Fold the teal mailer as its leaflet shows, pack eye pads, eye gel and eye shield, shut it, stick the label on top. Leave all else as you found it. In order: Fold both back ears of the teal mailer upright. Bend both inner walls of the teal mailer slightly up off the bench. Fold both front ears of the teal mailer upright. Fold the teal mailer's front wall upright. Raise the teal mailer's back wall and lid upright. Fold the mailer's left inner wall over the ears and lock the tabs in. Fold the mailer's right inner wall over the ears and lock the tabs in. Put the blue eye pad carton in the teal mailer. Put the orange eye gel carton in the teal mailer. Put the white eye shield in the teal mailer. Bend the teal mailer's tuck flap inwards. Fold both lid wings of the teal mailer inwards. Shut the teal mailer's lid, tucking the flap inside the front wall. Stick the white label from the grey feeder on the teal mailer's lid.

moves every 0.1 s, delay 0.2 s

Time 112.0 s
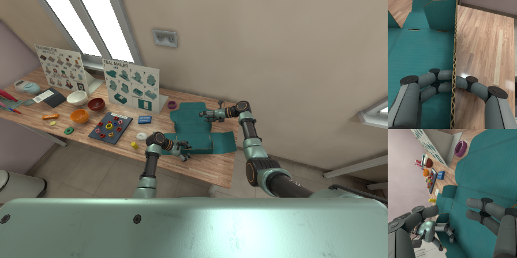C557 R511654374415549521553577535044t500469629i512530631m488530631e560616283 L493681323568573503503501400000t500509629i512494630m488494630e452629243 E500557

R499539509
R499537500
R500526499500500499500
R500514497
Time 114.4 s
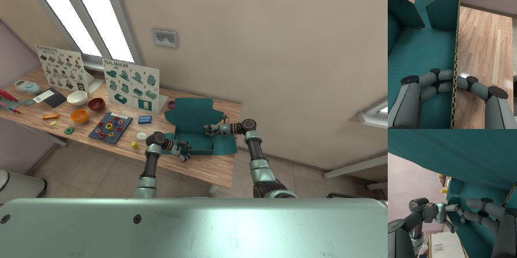C557 R513655347406532515534592520043t500469629i512529630m488528630e566627260 L493681323568573502502501400000t500510629i512495630m488495630e452629244 E500557

hold
R500504498496503501500i500501500 L502510498499502494500
R500505495492506501500m500504500 L502510498499503494500
R501505493491507502500m500502500 L502510498499503493500
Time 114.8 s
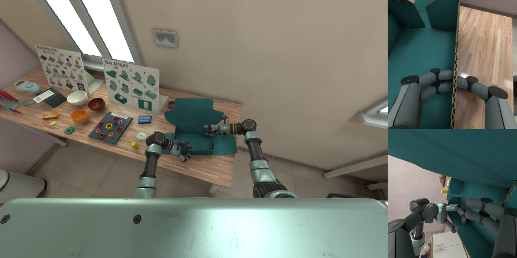C557 R513656346406532515534592518044t500469629i512529630m488530631e566627259 L493681323568574501501501400000t500510629i512495630m488495630e452629244 E500557

R501505493491507502500m500499500
R501507493488508501500i500502501
R501509495487507501500i500503501
R500512497491504501500
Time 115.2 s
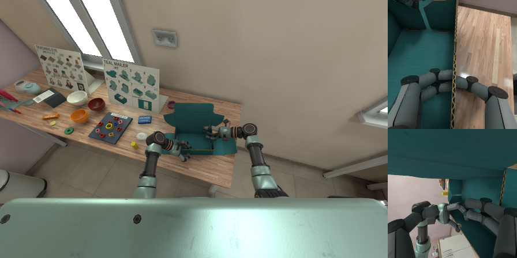C557 R514657343408533521534594501044t500469629i512528630m488531631e566629253 L493681323568573501499501400000t500510629i512495630m488495630e452629244 E500557

R500515499
R500515499i500504501
R500514499498501501500i500507501
R500513499i500509501m500507500
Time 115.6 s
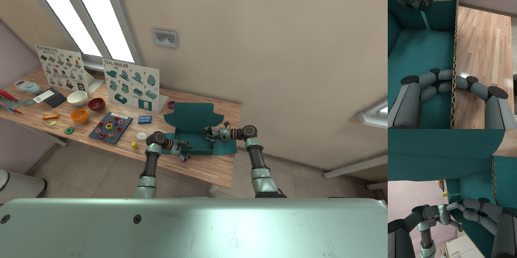C557 R514659343409536521535593494039t500469629i512525630m488524630e566629253 L493681323568573501499501400000t500510629i512495630m488495630e452629245 E500557

Ri500510501m500509500
Ri500511502m500510501
Ri500511502m500511501
Ri500512502m500512501
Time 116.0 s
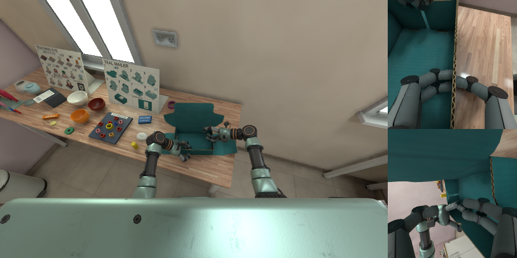C557 R514659343410537522536593494039t500469629i512526630m488525630e566629253 L493681323568573501499502400000t500510629i512495630m488495630e452629245 E500557

Ri500512502m500512501
Ri500512502m500512501
hold
Ri500511501m500511501
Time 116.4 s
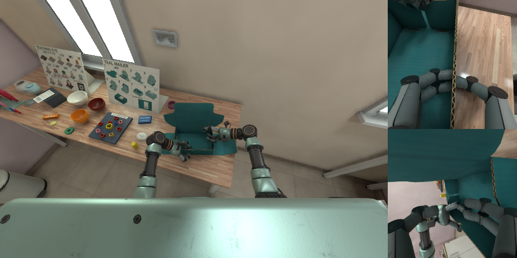C557 R514658343410537522537593494043t500469629i512528630m488528630e566629253 L493681323568573501499502400000t500510629i512495630m488495630e452629245 E500557

Ri500511501
Rm500510501
hold
hold
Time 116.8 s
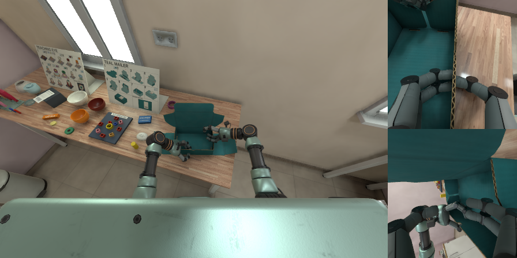C557 R515658343410538522537593494045t500468629i512531631m488531630e566629253 L493681323568573501499501400000t500509629i512495630m488495630e452629245 E500557

Ri500508502m500508501
L502508497t500492495i500506496m500506496
L503502497t500499500i500501500m500501500
Rm500507501 L504498497t500502500i500499500m500499500
Ri500507502 L504496497t500503500i500498500m500498500
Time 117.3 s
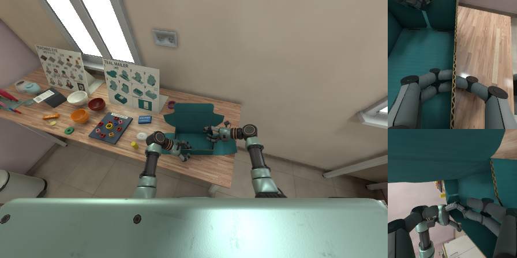C557 R515658343410538522538592493046t500468629i512531631m488531631e566629252 L493681323568573501499501400000t500509629i512494630m488494630e452629245 E500557

Ri500507501m500506500 L502495498t500504499i500497499m500497499
Rm500506500 L500494499t500508500i500492499m500492499
L498489500t500515501i500483498m500482498
L494483501t500518502i500479499m500479499
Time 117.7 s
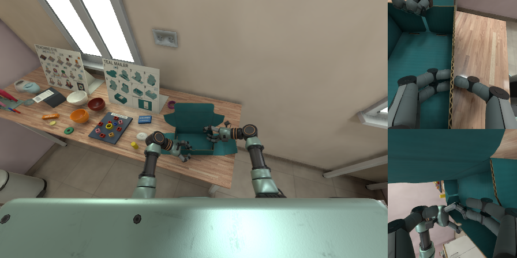C557 R515658343410539522538592493045t500468629i512530631m488531631e566629251 L494679322571570499498500400006t500513629i512490631m488490631e451629244 E500557

Rm500506500 L489473502499499500500t500513501i500485500m500485500
L484462503498498500500i500493500
L476464506492492502500t500502500m500498501
Rm500505501 L466475510482480505500
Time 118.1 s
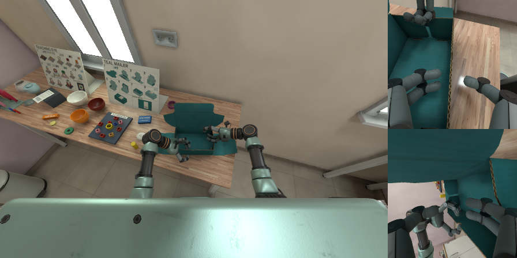C557 R515658343410538522538592493045t500468629i512530631m488531631e566629252 L491670322572570499499500400043t500530630i512471630m488471630e448630244 E500557

L459488513475471507500t500500499
L455493514471467509500
L455497515471465510500
L454502517472463511500
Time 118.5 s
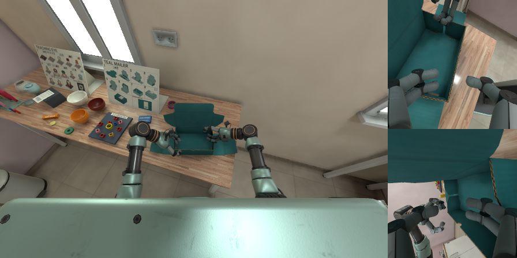C557 R515658343410538522538592493044t500468629i512530631m488530631e566629252 L476660326566575501530475408045t500532630i512470630m488469631e435630248 E500557

L455510518476463514500
L456518521479463517500
L457524522482463519500
Rm500507500 L458527522483464520500
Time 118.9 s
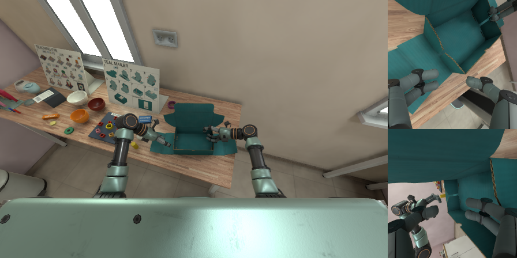C557 R515658343410538522538592493044t500468629i512530631m488529631e566629252 L456662332550586502576457451045t500532629i512470630m488469631e425627255 E500557

L467532516488474516500
L481538509494487510500
L496535503499496505500
Rm500508501 L510521503
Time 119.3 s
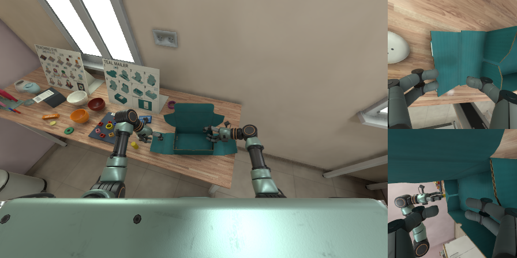C557 R515659343410538522538592493043t500468629i512529631m488529631e566629251 L439675340528596499596472497045t500532629i512470630m488469631e425626262 E500557

L516509503
Rm500509501 L516502504500501500500
L511500503
L505500502500500499500
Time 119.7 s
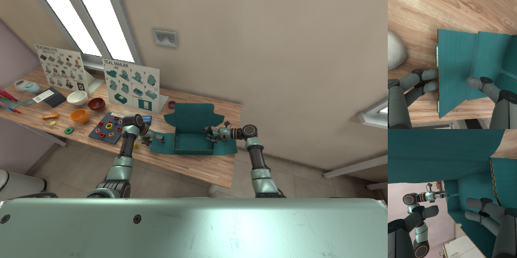C557 R515659343410538522538592493043t500468629i512529631m488529631e566629251 L443683341525597500597475498045t500532629i512470630m488469631e431626262 E500557

hold
hold
hold
Rm500509500
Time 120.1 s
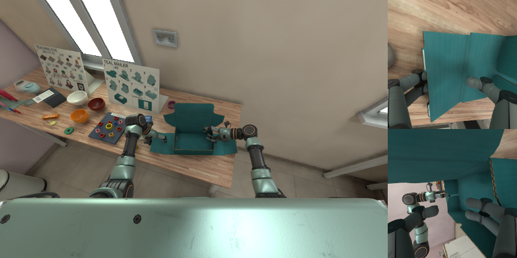C557 R515658343410538522538592493044t500468629i512529631m488529631e566629252 L445683341526597500596474498045t500532629i512470630m488469631e431626262 E500557

hold
L501501502
hold
L501501502
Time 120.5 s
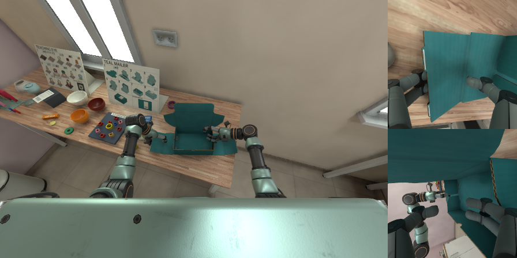C557 R515658343410538522538592493044t500468629i512529631m488530631e566629252 L445683341526597500596474498045t500532629i512470630m488469631e431626263 E500557

hold
hold
L503491502501500496500
L507480503503500490500
Ri500509501 L511470503504501486500
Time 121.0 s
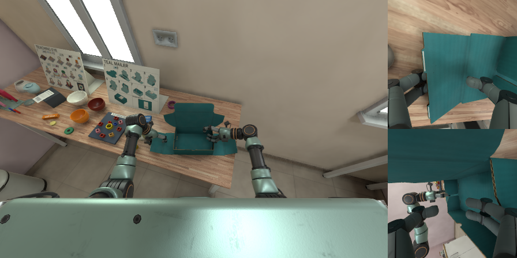C557 R515658343410538522538592493044t500468629i512529631m488530631e566629252 L445683342527596500596473498045t500532629i512470630m488469631e431626263 E500557

L516465503505501484500
Rm500507500 L520464503504501482500
Rm500507501 L525467502504502481500i500501501
L529471501503502482500m500501500
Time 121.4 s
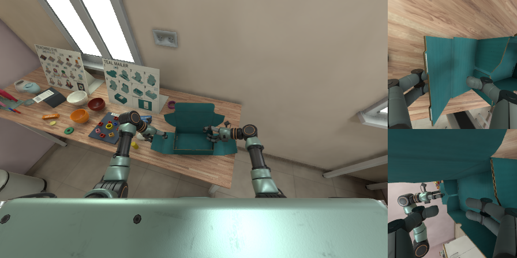C557 R515658343410539522538592493044t500468629i512529631m488530631e566629252 L451670343546589506589455495045t500532629i512469630m488469631e425626261 E500557

L531477501502502483500i500502500
L532482500502502483500i500502500
Ri500509502 L532488500502502483500m500502499
L529492499502503482500
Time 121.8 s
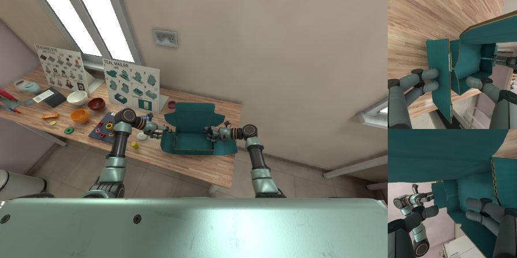C557 R515658343410538522538592493044t500468629i512529631m488530631e566629252 L463658343567574508574434490045t500532629i512470631m488469631e425626260 E500557

L522496499502503481500
Rm500506500 L515501499501503481500i500499500
L508505500501503481500
Ri500510501 L501511501502503482500m500498501
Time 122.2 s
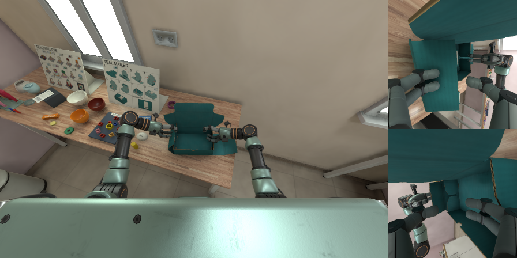C557 R515658343410538522538592493044t500468629i512529631m488531631e566629252 L474654342584553507554417485043t500532629i512471631m488471630e426626259 E500557

L495517501502502485500m500497502
R499511499 L493521501503501492500m500496502
R500508499 L494523501504500501500m500495503
R500505500 L500523500506498509500m500492504
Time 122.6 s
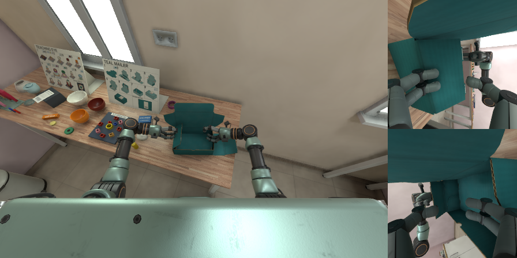C557 R515658343410538522538592493044t500468629i512530631m488530631e566629252 L474657342595532504532407481041t500532629i512471630m488475628e424625262 E500557

R500503500i500507501 L503525500506496515500i500493503m500486506
R499502500m500504501 L504526499506495517500i500490504m500478508
R499502500i500503501m500502501 L504528499506495517500i500487506m500472510
R499502500i500501500m500501500 L505531498505495517500t500499500i500485507m500467512
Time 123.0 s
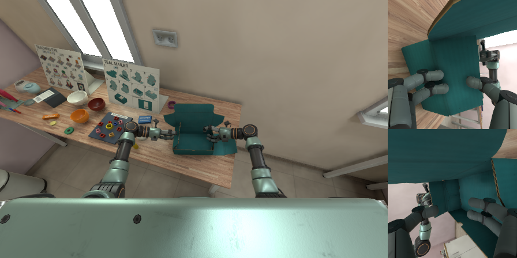C557 R515658343410537522536593493049t500468629i512535632m488533631e566629252 L473663343590543511544414474030t500532629i512479626m488490622e425627258 E500557

Ri500498500m500499500 L505533498504495516500t500499501i500486508m500462514
Ri500495499 L506535497504494516500i500485508m500456516
Ri500495499m500499500 L505534496504494515500m500448520
Ri500495499m500499500 L503531495502496510500t500499500i500504499m500441523
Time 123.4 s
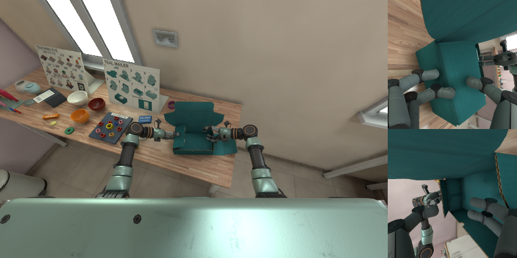C557 R514657343409535521534594493048t500469629i512535632m488533631e566629252 L474667345576561523565429471032t500532630i512465632m488499611e432629252 E500557

R500501503500500500500 L500502503500500500500i500508497m500434522
L499502503499501498500
R499502504 Li500504498m500444517
Li500506499m500449512
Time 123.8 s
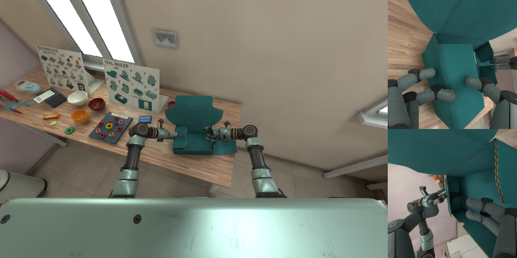C557 R514657343409535521535594494044t500469629i512530631m488530631e566629253 L474664346568568527573437472037t500531630i512466632m488488618e434629252 E500557

L500518500501500499500i500507498
Rm500500499 Li500508498
Ri500501500 Li500509498
R499502502502501501500 Li500510498
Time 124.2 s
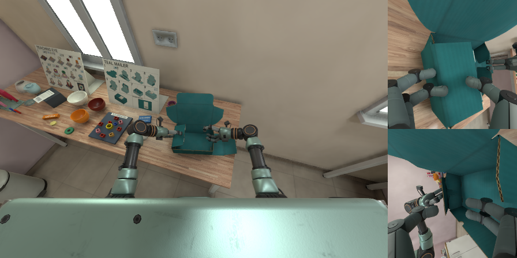C557 R514657343409535521535594494044t500468629i512530631m488530631e566629253 L474664346568568528573438472038t500531630i512465632m488486618e434629251 E500557

R500502501506501501500 Li500511497
R500501499512502500500
R500501498516503500500 Li500512497
R500500498517503501500 Li500513496m500450512
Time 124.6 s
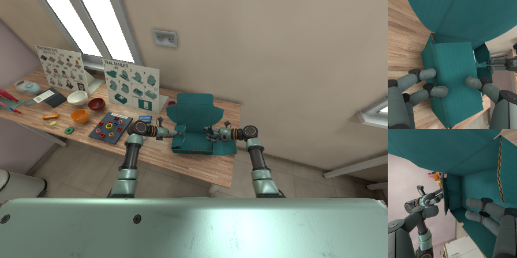C557 R514657343409534524534594499044t500468629i512530631m488529630e566629249 L474664346568568528574438472038t500531630i512465632m488486618e434629251 E500557

R500501498517504501500m500502501 Li500514496
R500501499516506500500
R500502500515508499500 Li500515496
R499502501514510499500 Li500516495
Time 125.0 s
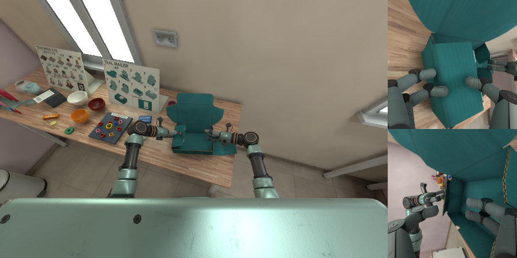C557 R515656341411526537535591520044t500468629i512530631m488529630e566630241 L474664346568568528574438472037t500531630i512466631m488487618e434630251 E500557

R499502502513512499500 Li500517495
R499502503511513499500 L500517500
R500503504509514499500 Li500518494
R501503506505516500500 Li500519494
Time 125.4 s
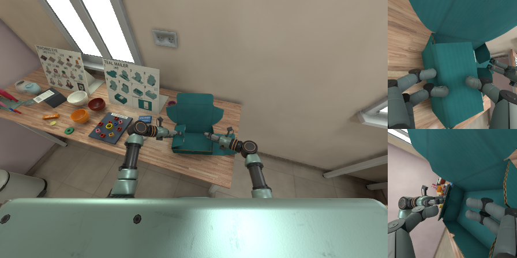C557 R515655341418519554541585532044t500468629i512530631m488530631e562630231 L474664346568568528574438473037t500531630i512466631m488487618e434629251 E500557

R501502508502517500500
R501502509501518500500 Li500520493
R502502509501518501500
R502501508500515501500 Li500521493
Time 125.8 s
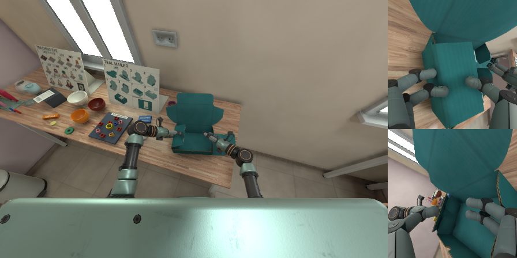C557 R516655343432516572549583528045t500469629i512530631m488530631e553629223 L474664346568568528574438473037t500531630i512466631m488487618e435630251 E500557

R501500506500510500500m500499500 Lt500501500
Li500522492
R500502503500502500500
L501517500i500523492
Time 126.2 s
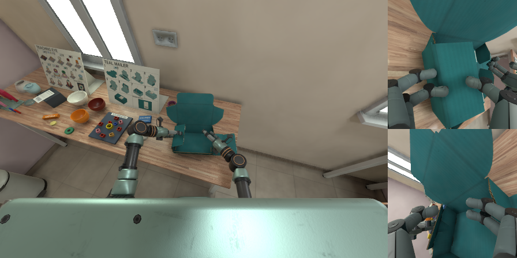C557 R517655345447514584553583519045t500469629i512530631m488531631e547628220 L474664346568568528574438473037t500531630i512466631m488487618e435630251 E500557

hold
Lt500500499i500524491
hold
R500502503 Li500525491
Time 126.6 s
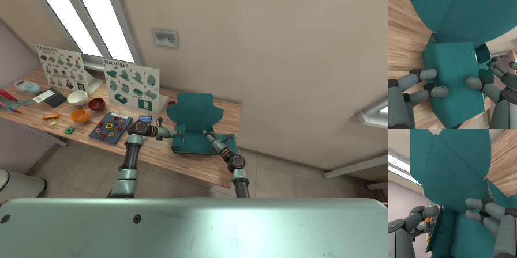C557 R517656345448514584553583519044t500469629i512530631m488530631e546628220 L474664346567568528574438473037t500531630i512467631m488487618e435630251 E500557

R499503504
Li500526490
hold
R500501503 Lt500500501
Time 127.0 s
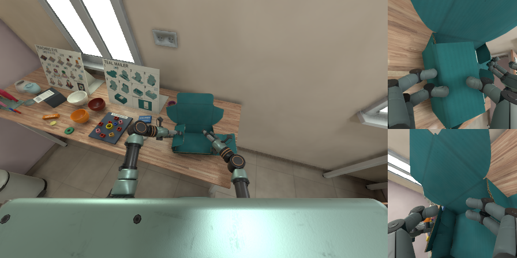C557 R517656345448514584553583519044t500469629i512530631m488530631e546628220 L474664346567568528574438473037t500532629i512467631m488488617e435630251 E500557

Li500526490
R500500503t500498501i500502500m500502500 Li500527489
R500495502499500502500
R500489502500499503500t500499500 Lt500499501
